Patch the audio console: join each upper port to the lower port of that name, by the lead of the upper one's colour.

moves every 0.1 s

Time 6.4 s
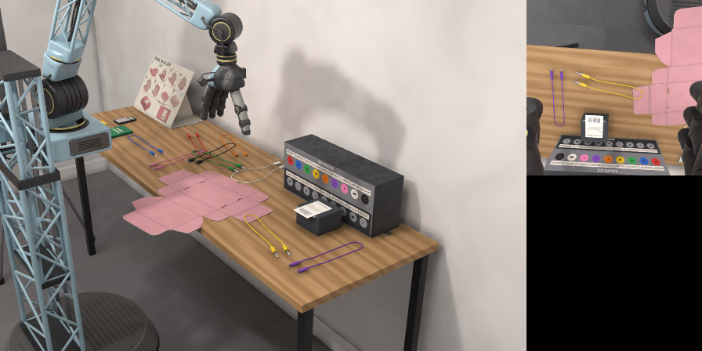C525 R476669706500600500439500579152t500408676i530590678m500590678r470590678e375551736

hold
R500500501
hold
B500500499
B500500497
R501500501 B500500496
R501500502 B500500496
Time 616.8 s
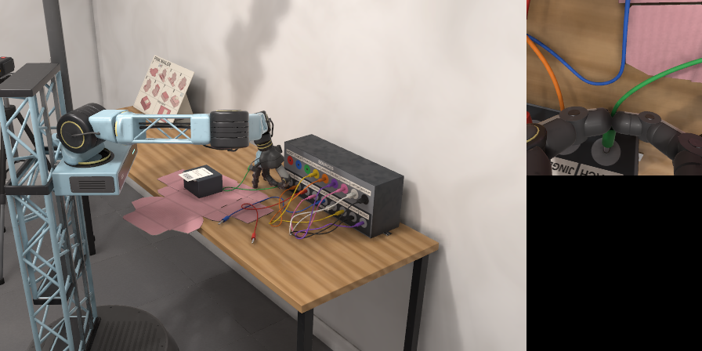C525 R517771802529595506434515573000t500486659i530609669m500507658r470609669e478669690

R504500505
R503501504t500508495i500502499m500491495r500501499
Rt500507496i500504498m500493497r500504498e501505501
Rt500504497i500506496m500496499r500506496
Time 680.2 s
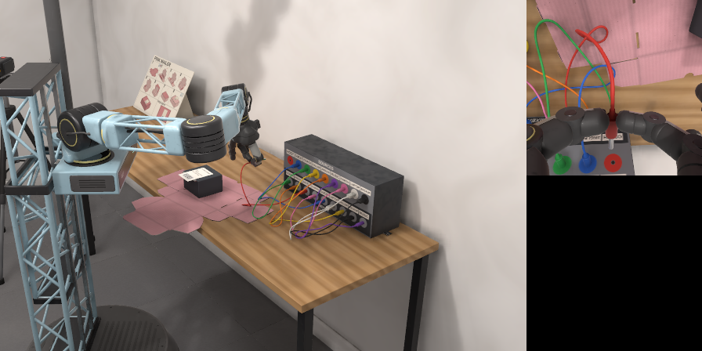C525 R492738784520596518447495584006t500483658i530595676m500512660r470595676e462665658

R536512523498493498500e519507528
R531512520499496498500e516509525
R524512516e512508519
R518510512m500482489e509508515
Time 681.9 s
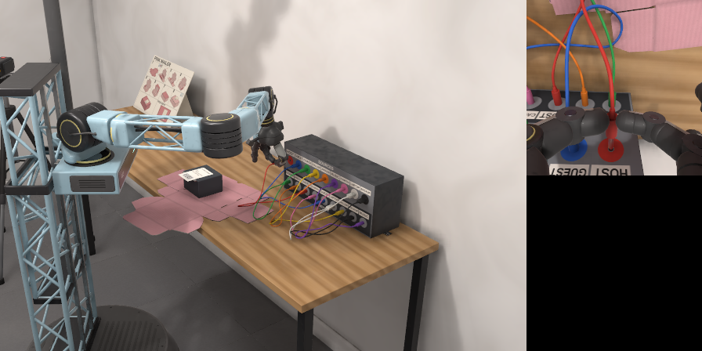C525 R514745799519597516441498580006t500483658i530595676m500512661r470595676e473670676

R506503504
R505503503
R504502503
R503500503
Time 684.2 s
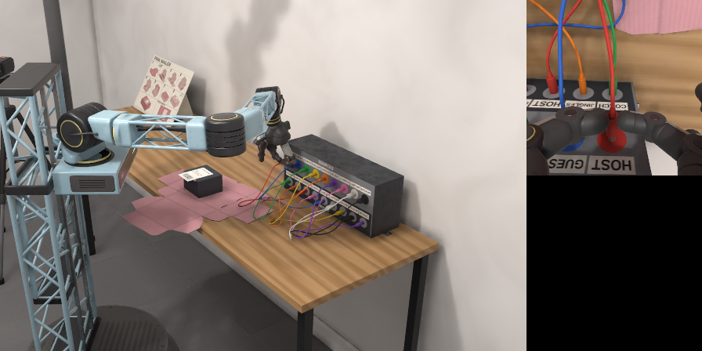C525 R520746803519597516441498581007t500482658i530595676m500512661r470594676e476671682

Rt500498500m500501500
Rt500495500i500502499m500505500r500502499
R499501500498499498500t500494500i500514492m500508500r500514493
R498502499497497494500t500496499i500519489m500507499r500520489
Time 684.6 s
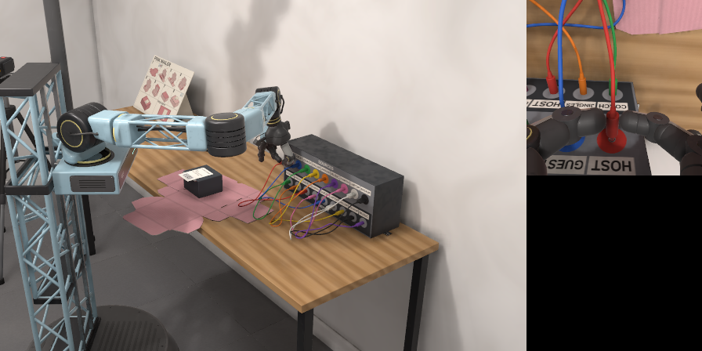C525 R520747803519597516441499581013t500479659i530596676m500515661r470595676e476670682

R496503498495494489500t500499499i500522486
R496504497494493487500i500517488r500515490e499488501
R496504498495494488500i500511491r500512491e500492503
R497504498496495491500i500506495r500510492e500495502
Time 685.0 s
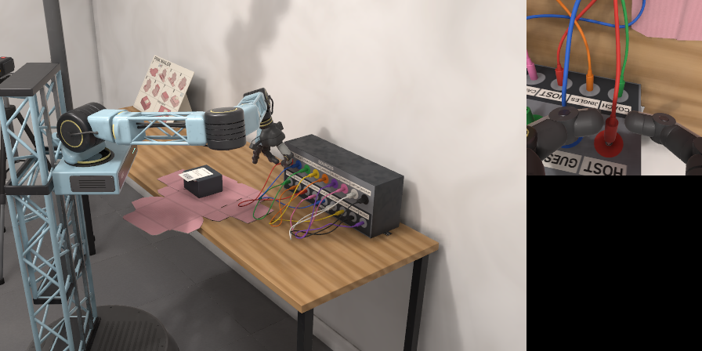C525 R519748803534593511435515575020t500477657i530621660m500521660r470619662e476666683

Ri500503497
Ri500502498
hold
R500500500
Rt500503500m500497500
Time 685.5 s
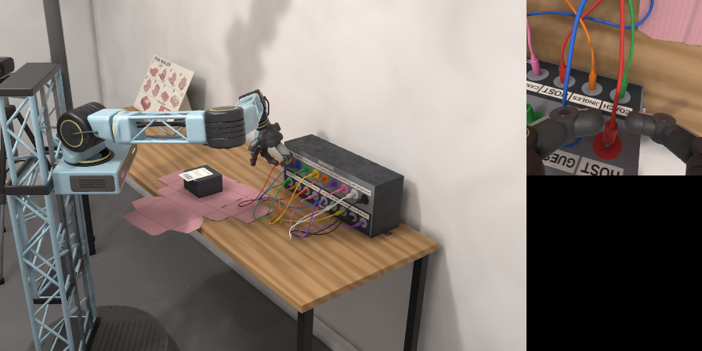C525 R519749802537592510434519573020t500477657i530624657m500521660r470624657e475665683

Rt500505500m500495500
R501500500
Rt500504500m500495500
Rt500503500m500495500
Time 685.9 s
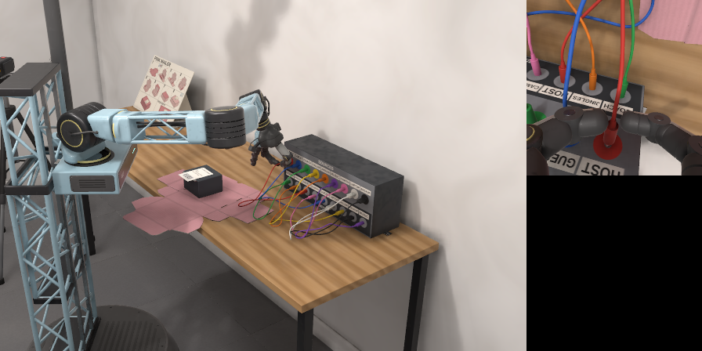C525 R519749802537592510434519573010t500482658i530624657m500515660r470624657e476665683

Rt500503500m500495500
Rt500503500m500495500
Rt500504500m500495500
Rt500501499m500497498
Rt500508495i500497503m500486492r500496504
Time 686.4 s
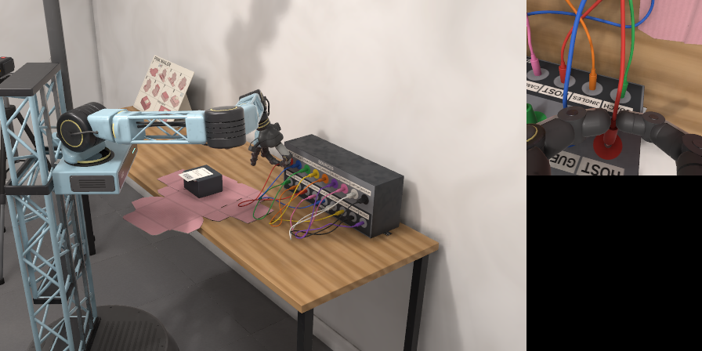C525 R519749802537592510434519573004t500484658i530624657m500511661r470624657e476665683

Rt500514491i500495505m500477484r500493506
Rt500518489i500493506m500472480
Rt500519488i500492506m500472479r500492506
Ri500492506r500492506
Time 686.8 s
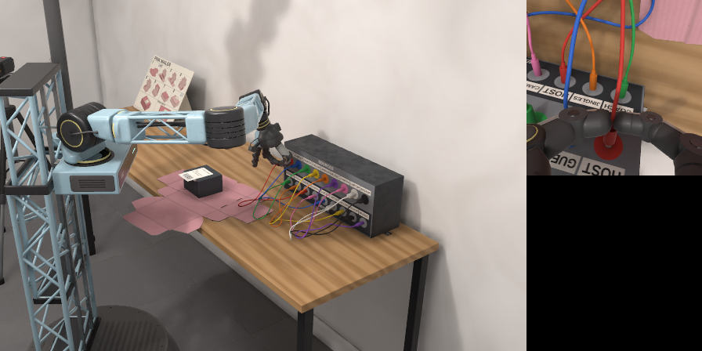C525 R519749802537592510434519573000t500486657i530619662m500509659r470618663e475665683

Ri500492506r500492506
Ri500492505r500492505
Ri500492505r500492505
Ri500492505r500493504
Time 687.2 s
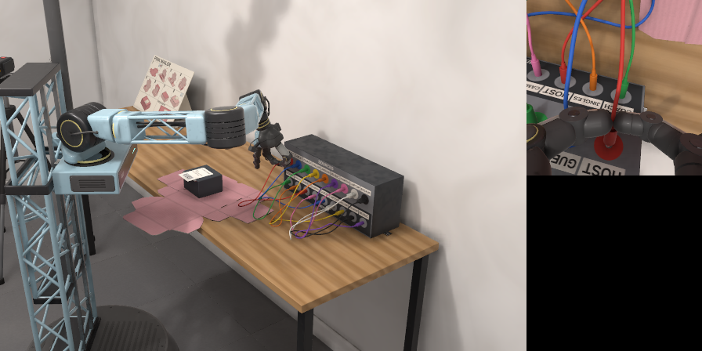C525 R519749802537592510434519573000t500486657i530608669m500509659r470607670e475665683

Ri500492505r500492504
R500499502i500492505
R501500503i500493503r500494503
R502500505r500494503
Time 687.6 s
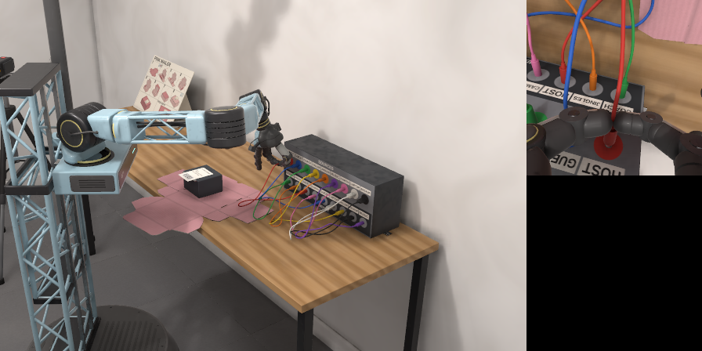C525 R519749802537592510434519573000t500486657i530599675m500509659r470599674e476665683

R504500506
R506500507i500498501
R507500507
R507500507
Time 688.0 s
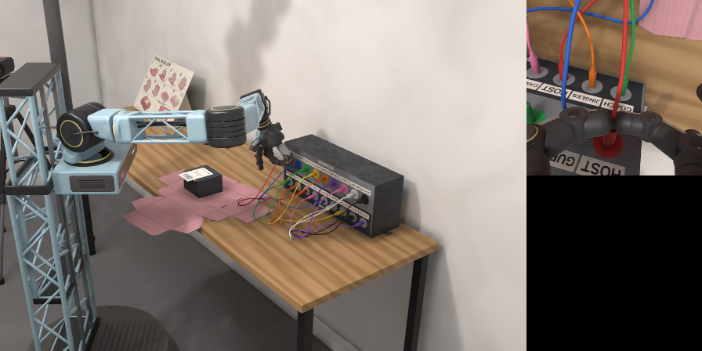C525 R520749803537592510435519573000t500486657i530596676m500509659r470595676e476665684

R506500507
R505500506
R504500506
hold
hold
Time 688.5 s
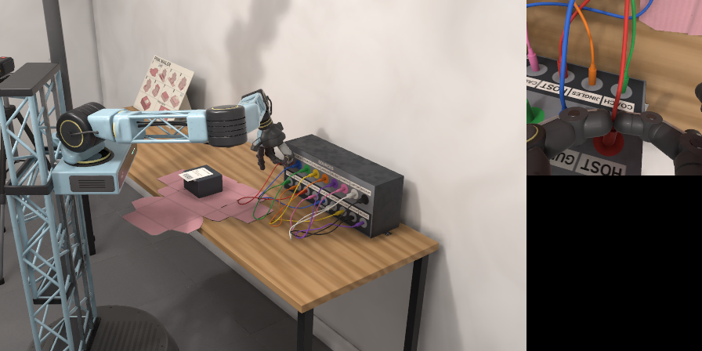C525 R521749804537592510435519573000t500486657i530595676m500509659r470595676e476665686

R502500504
R500499503t500518489m500472480
R499499502t500512493i500507496m500480487r500508496e500501500
R498499501t500500498i500519489m500498496r500517491e500502499
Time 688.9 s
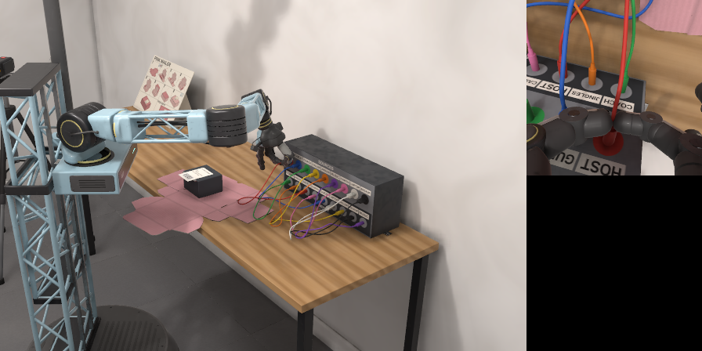C525 R521749804538592510435519573000t500486657i530595676m500509659r470595676e476665685

Rt500492500i500522486m500510500r500528482
Rt500492501i500517489m500513501
R499499501t500492502i500512491m500514502r500514489
R499498499t500494501i500508494m500506501
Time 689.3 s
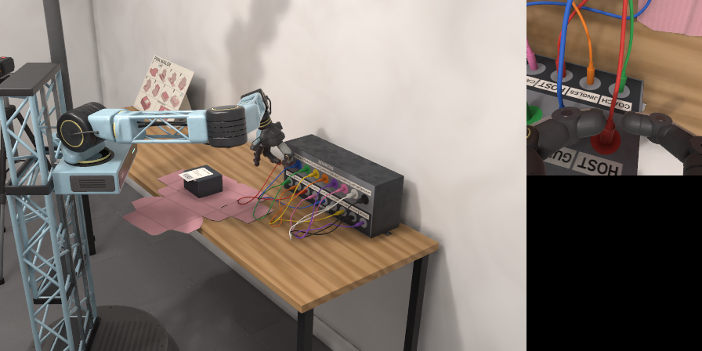C525 R521749805537592510434519573018t500478658i530618662m500519660r470622659e476666685

R498497498t500498500i500506495
R498496498i500504497m500499500
Rt500501500
Rm500499500
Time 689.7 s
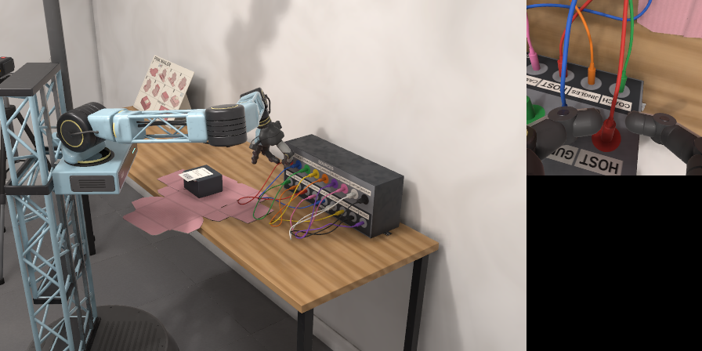C525 R520747804537592510434519573022t500476658i530625657m500521660r470624657e476665685

hold
hold
R499497499
R497493498
R492489497
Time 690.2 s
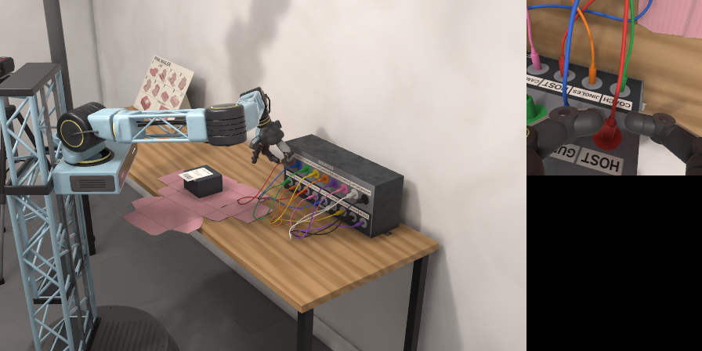C525 R520746804537592510434519573020t500477658i530625657m500521660r470624657e476664684

R487485496e496492494
R478483495e495491492
R470483495t500498500m500502500e494487491
R462485496t500495500m500506500e495488495
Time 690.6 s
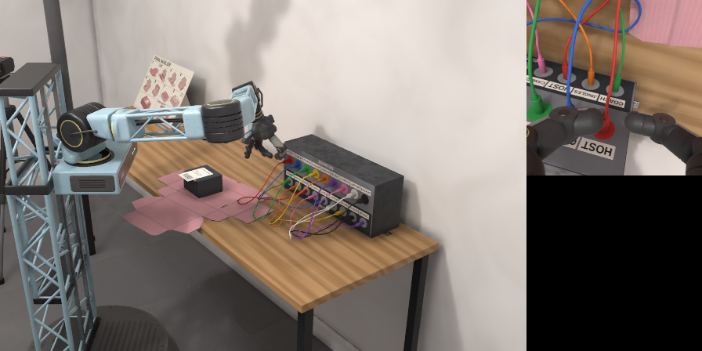C525 R511740802538592510434519573021t500477658i530625657m500521660r470624657e474659681

R456488498499501502500t500491500m500509500e497490497
R452494501499502505500t500489500m500511500e500493504
R450498505499503506500t500488504m500512504e502492509
R447503509499504508500t500488509m500512509e506498516
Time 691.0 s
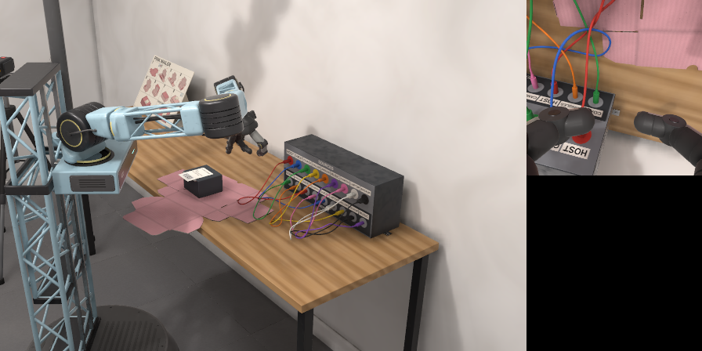C525 R492737802534594509435517574042t500467658i530625657m500532661r470624657e473656681

R446505512498504510500t500489512m500509512e509502521
R445507514498504511500t500488515m500507512e510504524
R445508515498504511500t500488511m500511510e511507525
R445508514499504511500e510509526
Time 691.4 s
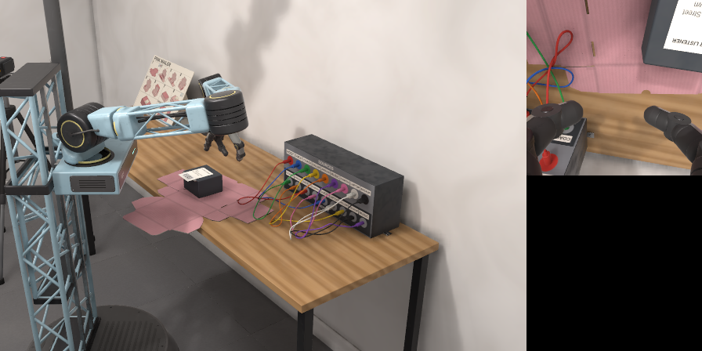C525 R470739806522597505438510577070t500452674i530625657m500545675r470624657e477657690

R446508514499503512500e510510524
R451508512499503511500e508509524
R458506511499503509500e508509520
R469504508500502507500t500501499e505508515
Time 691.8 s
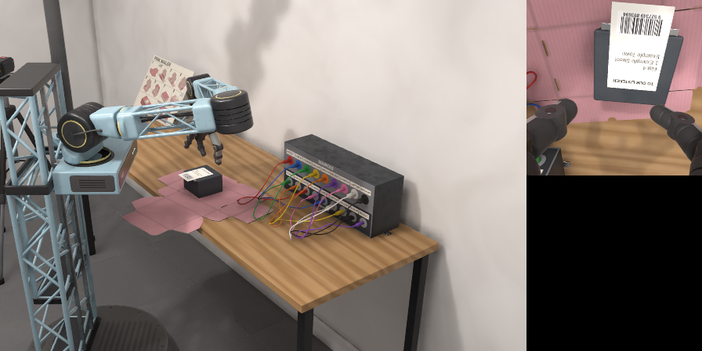C525 R449742811509600503440503580081t500446677i530625657m500551678r470624657e480660700

R480503505500501505500e503507510
R490502503
hold
hold
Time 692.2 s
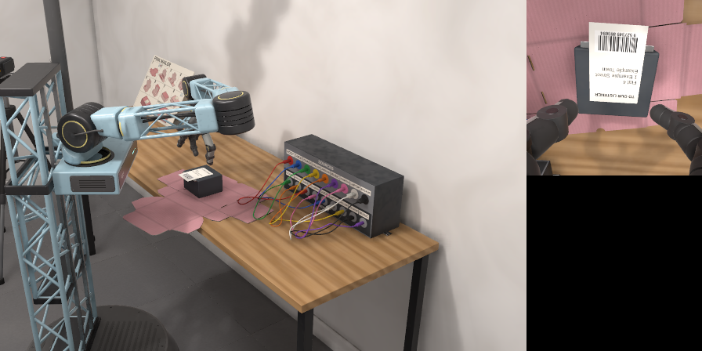C525 R444743813505600503441500581080t500448676i530625657m500551678r470624657e481661703

hold
Rt500498500i500498501m500502500r500499501
Rt500488503i500491507m500511502r500491507
Rt500477504i500479515m500525503r500482513
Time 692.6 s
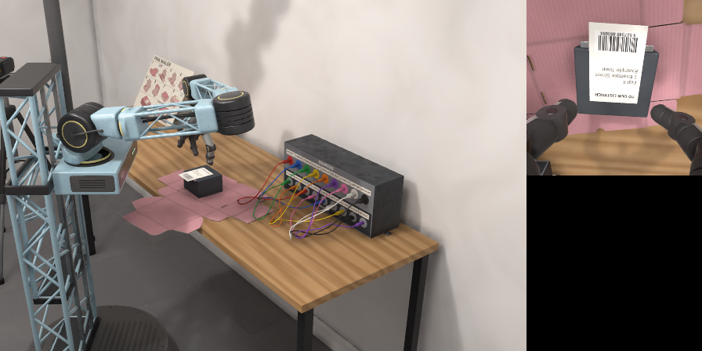C525 R444743813504600503441500581082t500447676i530623658m500552678r470624658e481662703

Rt500466501i500472518m500529501r500473517
Rt500469498i500474515m500528498r500474515
Rt500481496r500482509
Rt500490497m500509498r500491504
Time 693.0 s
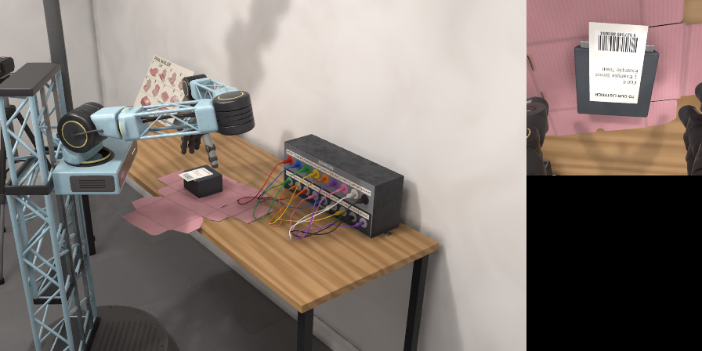C525 R444743813504600503441500581152t500411678i530593677m500587679r470594677e481662703

Rt500496498
Ri500499500
R500502499t500503500i500496500m500497500r500496500
R499507499t500505500i500495500m500496500r500495500
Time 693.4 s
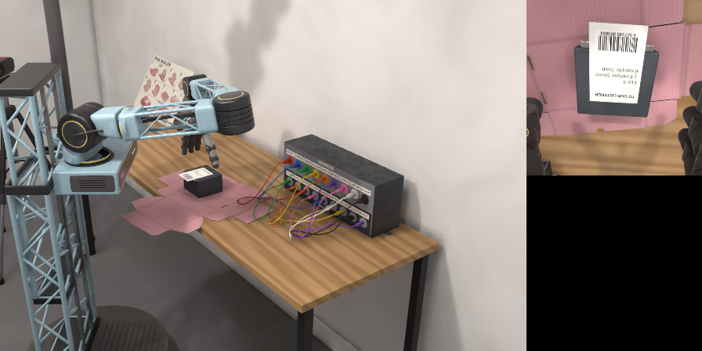C525 R444743812504600503441500581152t500408676i530589678m500589679r470590678e481662703

R498516498i500496500r500495500
R497525498t500502500i500499500m500499500r500499500e503516501
R497530498t500509503i500495501m500495501r500495501e503519503
R497532498t500500499i500501500m500501500r500501500e503520502
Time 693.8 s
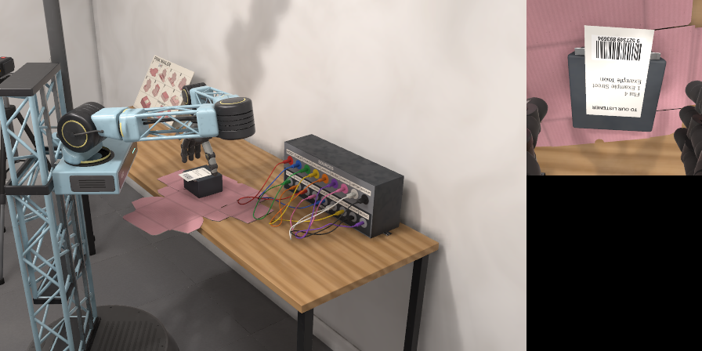C525 R443751812504600503441500581150t500413677i530586678m500586679r470585678e482667703

R498530498t500505502i500497501m500498501r500497501e502518502
R499527498t500496498i500501499m500501499r500502499e502517500
R499524499t500501500i500499500m500499500r500498500e501515503
R499522500t500506502i500497501m500497501r500496501e501515503
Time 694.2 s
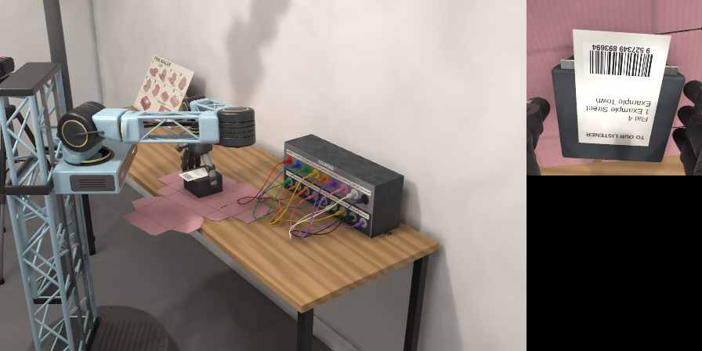C525 R442763811504600503441500581145t500415677i530583679m500584679r470584679e483674704

R499519500t500501498i500499499m500500499r500498499
R500513500t500502498i500497499m500498499r500497499
R500509500t500500498i500498499m500498499r500498499
Rt500502499i500496499m500497499r500496499
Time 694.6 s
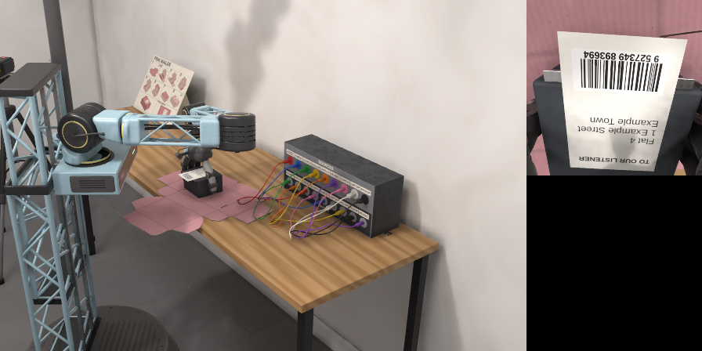C525 R442770811504600503441500581140t500418676i530580678m500581678r470580678e483678705

Rt500503500i500495500m500496500r500495500
Rt500503500i500495500m500496500r500495500
Rt500503500i500495500m500495500r500494500
Ri500495500r500494500
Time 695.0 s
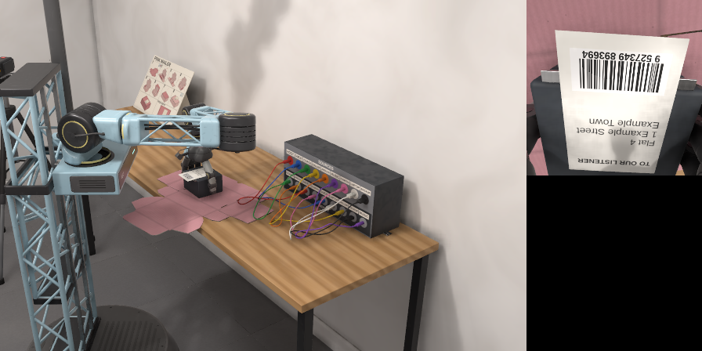C525 R442770811504600503441500581130t500422676i530574678m500576678r470573678e483678705

Rt500503500i500495500m500496500r500494500
Rt500503500i500495500m500495500r500494500
Rt500503500i500495500r500494500
Rt500503500i500495500m500495500r500499500
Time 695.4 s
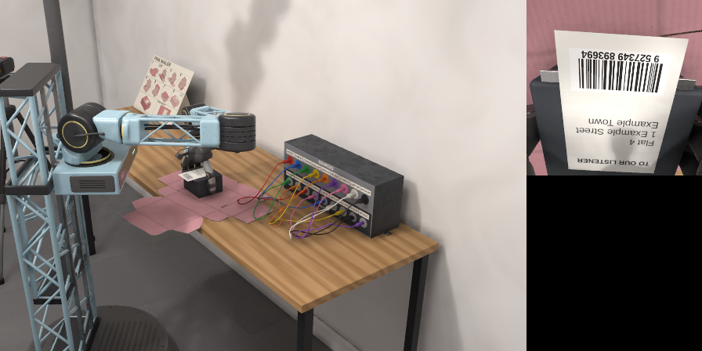C525 R442770812504600503441500581122t500425676i530569678m500571678r470568678e483678705

Rt500504500i500500501m500495500
Rt500504500m500495500
Rt500504499m500501500
Rt500506501i500495500m500496501r500494501
Rt500519501i500487500m500488501r500486501
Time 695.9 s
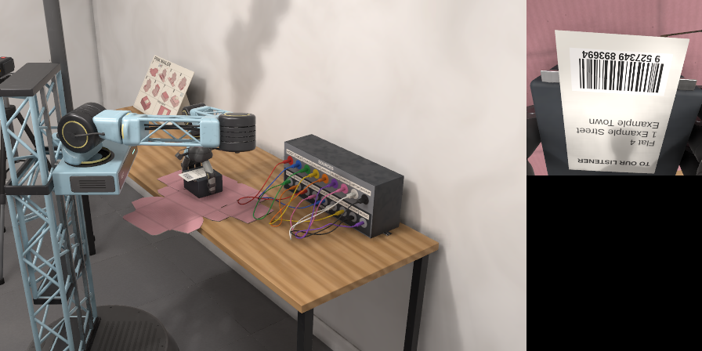C525 R442770811504600503441500581116t500429676i530569678m500569678r470568678e483678705

Rt500533500i500481501m500480501r500479501
Rt500535499i500480501m500479501r500479501
Rt500536499i500479501m500478501r500478501
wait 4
R500498499
R500497499
R500494499
R500490499
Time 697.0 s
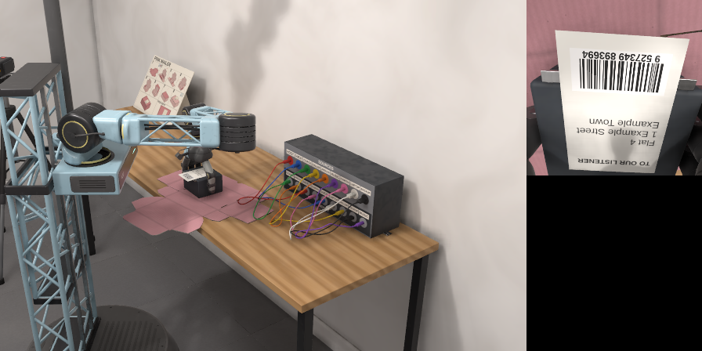C525 R442770811504600503441500581114t500431676i530568678m500568678r470568678e483678705

R499484499e499492500
R498479499e499490500
R497477499e499487499
R497478498e499486497
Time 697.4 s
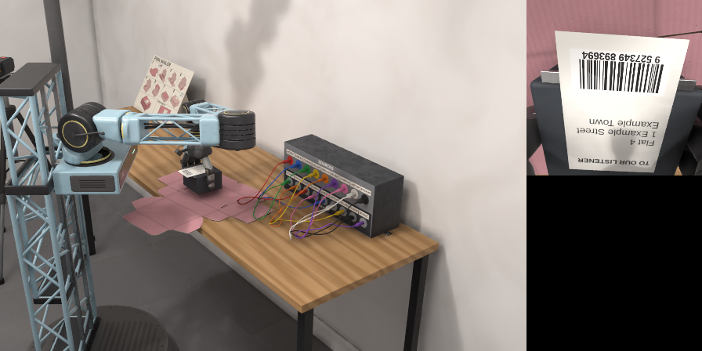C525 R442765811504600503441500581114t500431676i530568678m500568678r470567678e483675704

R497475498
R498479498
R498486499
hold
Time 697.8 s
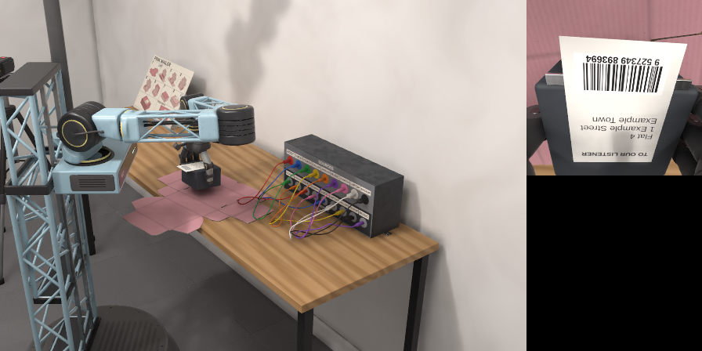C525 R441760810504600503441500581114t500430676i530567679m500567679r470567678e482671703

hold
hold
R500493497
R499493494501500499500e498497492
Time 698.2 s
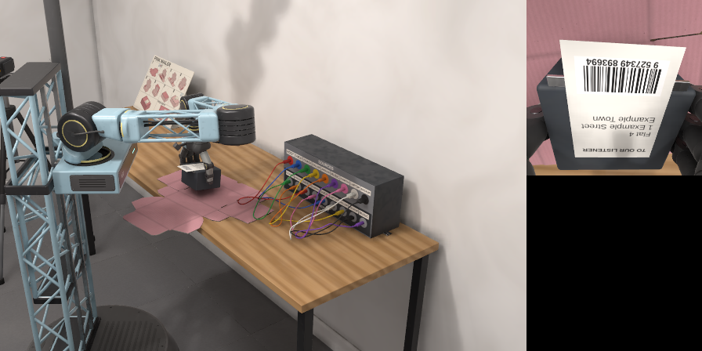C525 R441760810504600503441500581114t500430676i530567679m500567679r470567678e482671703

R498493490502500498500e496496488
R497493487502500498500e496496483
R497493483502500498500
R497493479503500498500e492495472
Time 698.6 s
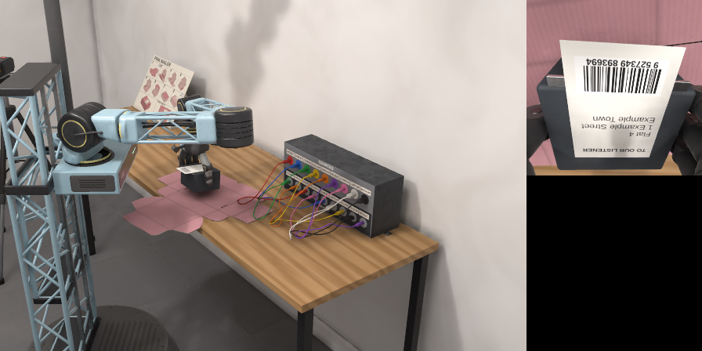C525 R440760805506600506441499581114t500430676i530567679m500567679r470567678e481671697

R496493475504500497500e489496466
R496493472504500497500e487497462
R498493470504500497500e484496459
R500493472503500497500e484495460
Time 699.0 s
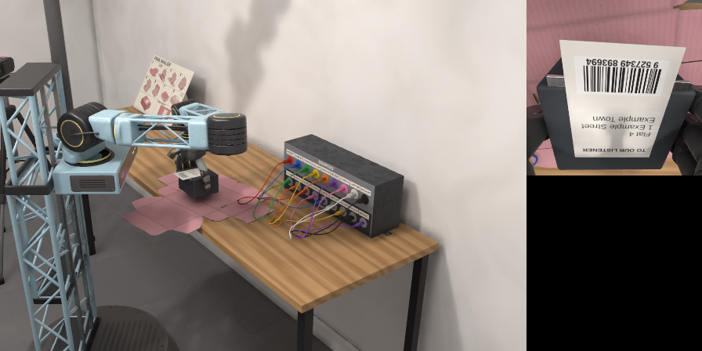C525 R439760795510599511441497581114t500430676i530567679m500567679r470567678e476671682

R501493482e489495475
R500494493e496501491
Re500495499
hold
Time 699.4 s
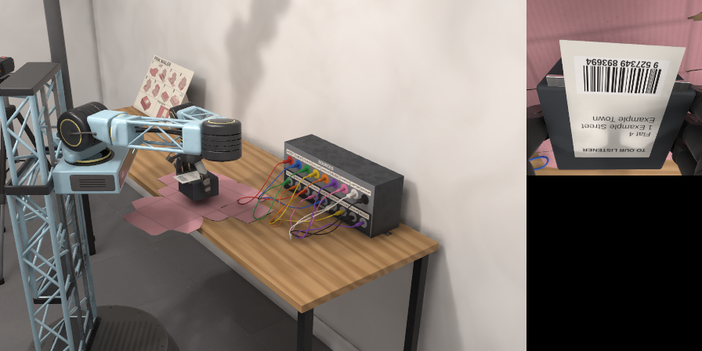C525 R440760790511599513441496580114t500430676i530567679m500567679r470567678e473672675

hold
hold
R502493498
R504493495
